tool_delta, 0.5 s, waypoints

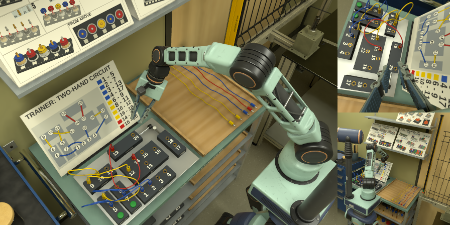R -105 998 743, -36 91 -21, -91 -29 31, 23. Base. Camera 1208, 1 80 61, 100 -1 0

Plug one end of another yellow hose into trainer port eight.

R342427448501470461500 B500500500
